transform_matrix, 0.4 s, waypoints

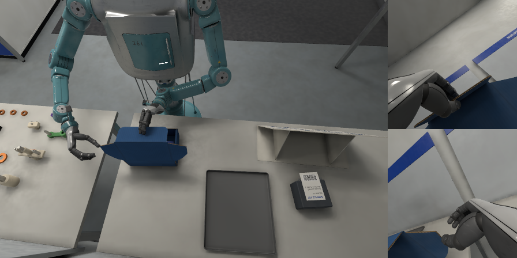R 548 -214 1013, 24 91 -33, 97 -25 4, 27, tips 15 26 124, 21 68 125, 4 68 125. L 481 -6 1053, 94 -23 -26, -26 0 -96, 4, tips 15 -37 123, 21 -55 125, 5 -57 126. Base. Camera 834 243 1791, -44 -5 -90, -2 100 -5
right matrix: 0.050 0.969 0.244 0.548 0.332 -0.246 0.911 -0.214 0.942 0.035 -0.334 1.013; gripper: 0.027; thumb: 0.015 0.026 0.124; index: 0.021 0.068 0.125; middle: 0.004 0.068 0.125
left matrix: -0.222 -0.265 0.938 0.481 -0.973 -0.004 -0.232 -0.006 0.066 -0.964 -0.257 1.053; gripper: 0.004; thumb: 0.015 -0.037 0.123; index: 0.021 -0.055 0.125; middle: 0.005 -0.057 0.126
base: 0.000 0.000 0.000

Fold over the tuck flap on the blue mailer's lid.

right matrix: 0.050 0.969 0.244 0.549 0.332 -0.246 0.911 -0.215 0.942 0.035 -0.333 1.013; index: 0.021 0.067 0.126
left matrix: -0.225 -0.230 0.947 0.483 -0.973 -0.003 -0.232 -0.008 0.057 -0.973 -0.223 1.030; gripper: 0.019; thumb: 0.016 -0.031 0.124; index: 0.021 -0.063 0.125; middle: 0.005 -0.061 0.124
